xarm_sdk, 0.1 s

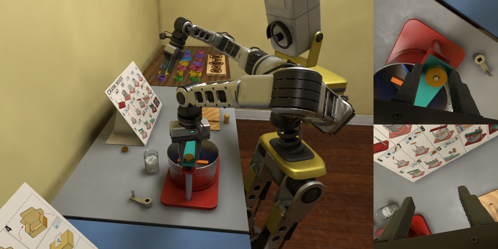R 406 -391 299, 38 1 -93, -54 -81 -23, 64. L 419 121 204, 0 0 -100, 100 -2 0, 39. Base. Camera 567 745 705, -19 -84 -52, -98 22 0
right.set_servo_cartesian([405.5, -391.3, 298.6, -166.1, -17.5, -37.6])
right.set_gripper_position(492)
left.set_servo_cartesian([418.9, 120.6, 203.7, 179.7, 0.2, 88.8])
left.set_gripper_position(300)
base.move(0.0, 0.0, 0.0)

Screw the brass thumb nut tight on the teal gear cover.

right.set_servo_cartesian([405.6, -390.9, 298.5, -166.1, -17.5, -37.6])
left.set_servo_cartesian([418.9, 121.1, 203.5, 179.8, 0.3, 89.4])
